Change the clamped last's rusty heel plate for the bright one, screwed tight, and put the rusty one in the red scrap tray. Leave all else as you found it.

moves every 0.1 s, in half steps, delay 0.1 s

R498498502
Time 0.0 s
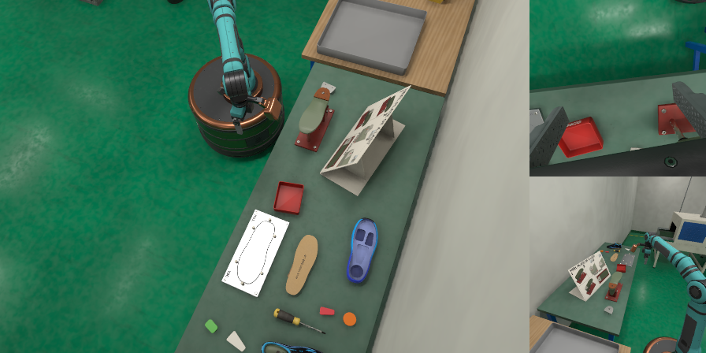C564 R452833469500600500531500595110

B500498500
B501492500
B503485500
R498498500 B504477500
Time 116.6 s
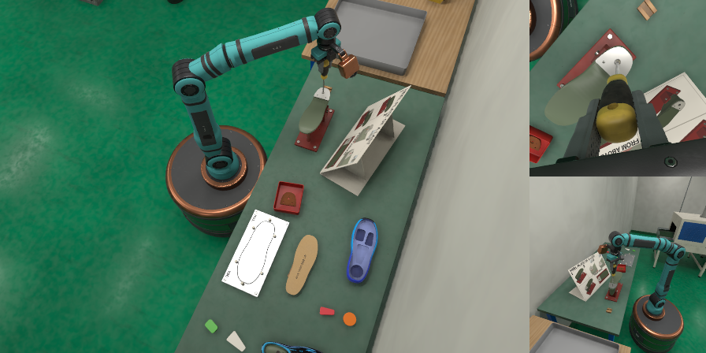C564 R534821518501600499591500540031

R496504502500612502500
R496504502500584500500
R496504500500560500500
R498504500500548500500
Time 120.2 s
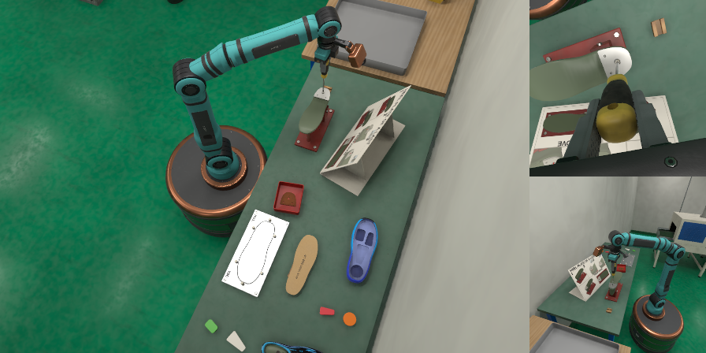C564 R535820519501600499531500595031

R498498500502372500500
R498496500502372500500
R496496500502372500500
R496496500502370500500
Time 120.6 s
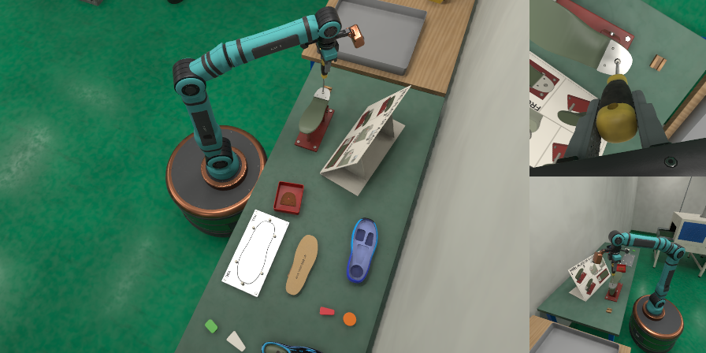C564 R535820519501600500453500588031

R496498500502370500500
R498498500500368500500
R496498500500368500500
R496496500500366500500
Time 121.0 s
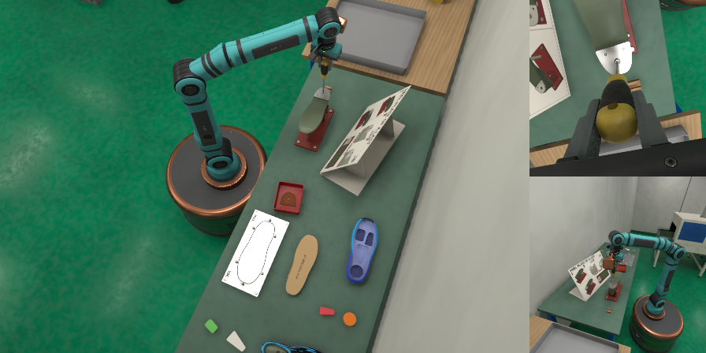C564 R535820519501600501404500526031

R496496500500370500500
R496496498500386500500
R496500498500408502500
R496506498500444502500
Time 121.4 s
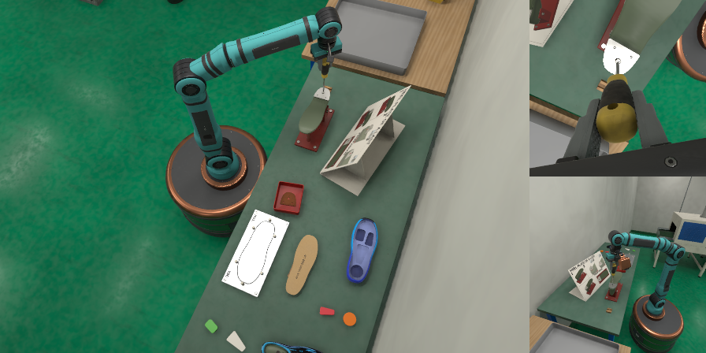C564 R534820519500600502410500456031

R498512498500474500500
R498510498
hold
R498506500
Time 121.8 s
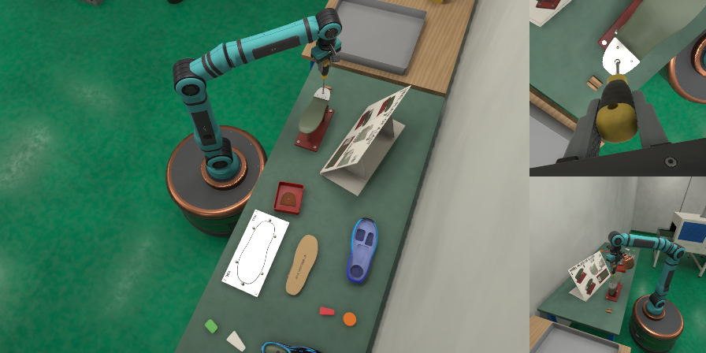C564 R534821519500600502416501446031

hold
hold
R498506500500528500500
R500504500500558502500
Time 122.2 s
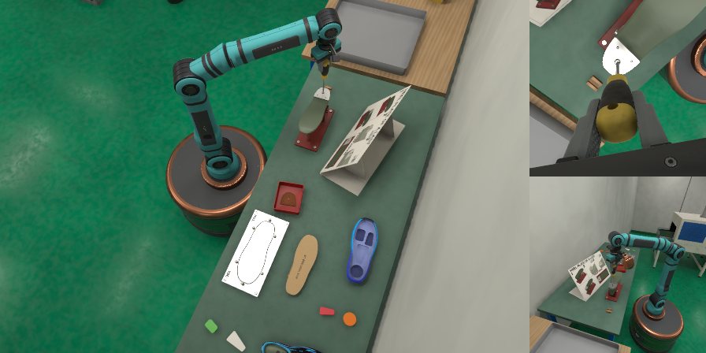C564 R534821519500600502414500449031

R500504500500592502500
R500502498500616500500
R498502498500630500500
R498502498500636500500
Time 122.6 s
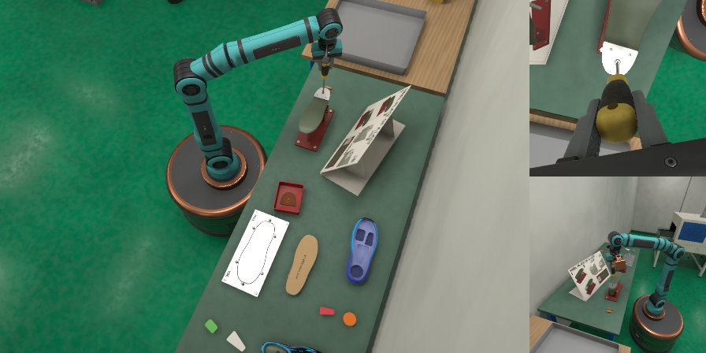C564 R535822519500600502401500511031

R498502498500634500500
R498502498500632500500
R496504498500632500500
R496504498500632500500
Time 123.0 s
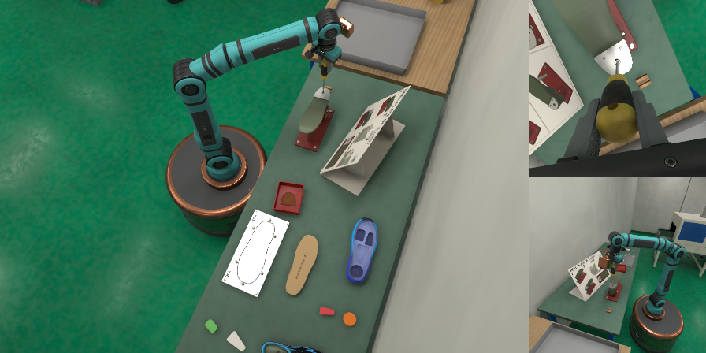C564 R535822519501600501440500580031

R496504498500630500500
R496502498500630502500
R498502498500630502500
R496502498500630502500
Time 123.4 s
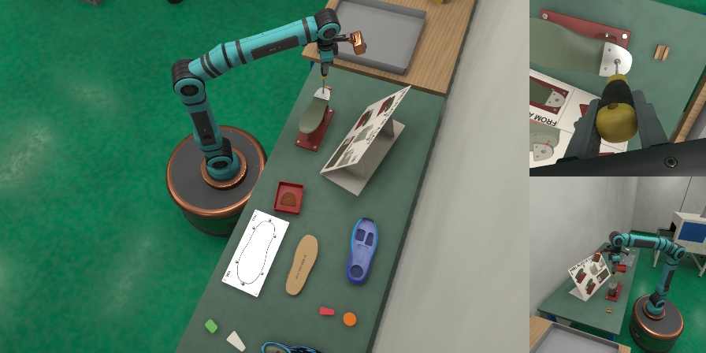C564 R535822518502600500516500599031

R496504500500630502500
R496504500500630502500
R496504500500630502500
R496504500500630502500
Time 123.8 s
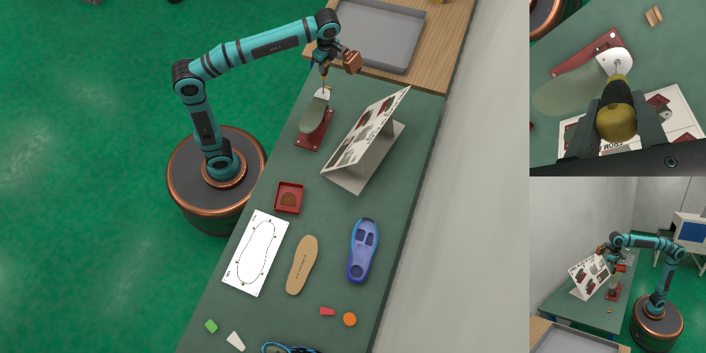C564 R534822518501600499582500558031

R496502500500630502500
R496502502500612502500
R496502502500584502500
R496502502500560500500
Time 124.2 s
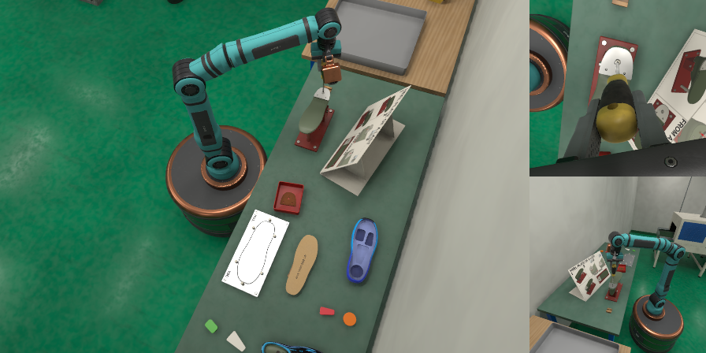C564 R534822518500600498600500492031

R496502500500548500500
R498502500502546500500
R498502500502546502500
R498502500500546502500
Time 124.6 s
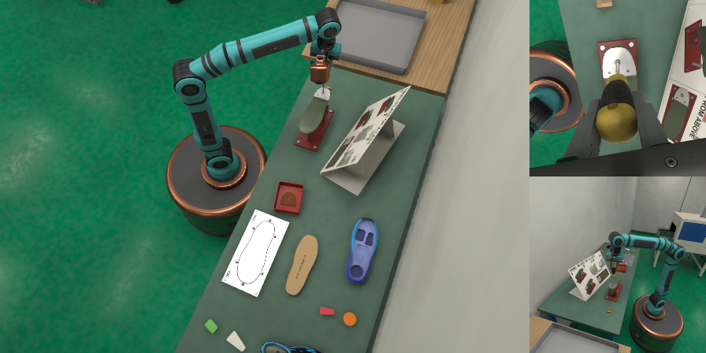C564 R534822518500600499593500464031

R498502500500544500500
R496502500500544500500
R496502500500544500500
R498502500500546500500
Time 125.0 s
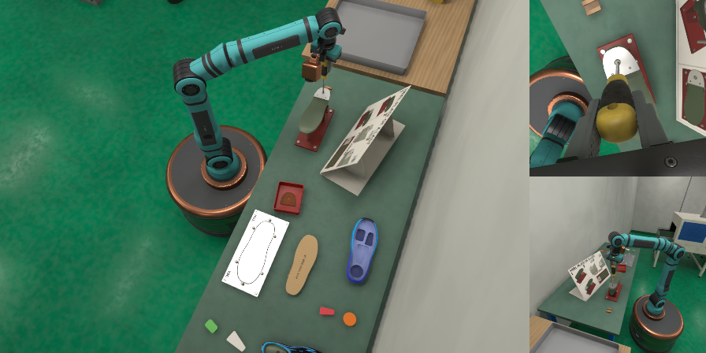C564 R534822518499600499580500441031

R498502500500546500500
R498502500500546500500
R498502500500540500500
R498502500500534500500
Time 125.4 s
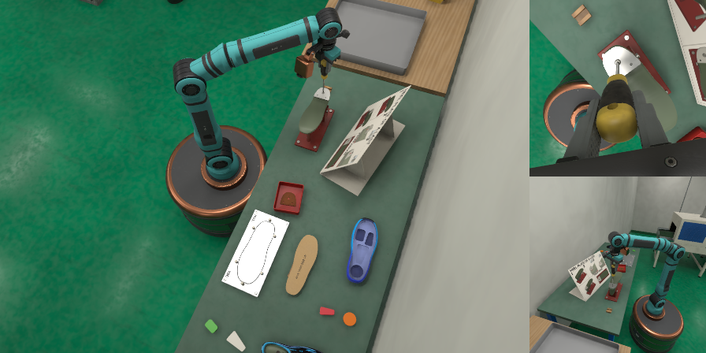C564 R534822519499600499561500421031

R498502500500530500500
R498502500500528500500
R496502500500526500500
R498502500500526500500
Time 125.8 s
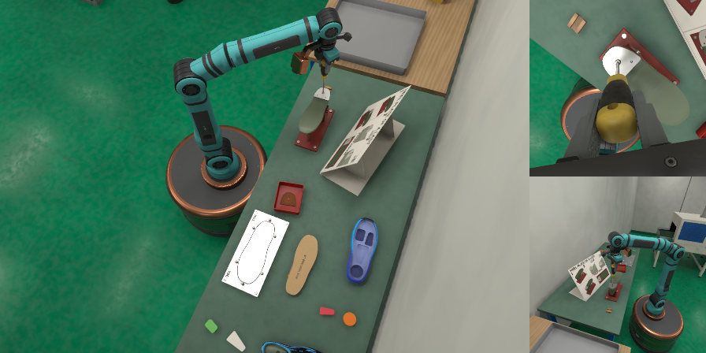C564 R534822519498600499547500412031

R496496500500520500500
R498488500
R498486500500486500500
R496488498502456500500
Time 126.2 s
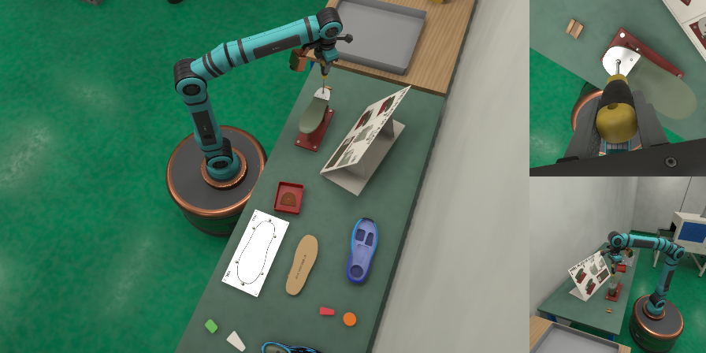C564 R534821519498600499542500409031

R496492498502420500500
R498494496500392498500
R498496498500376498500
R498498498500370498500
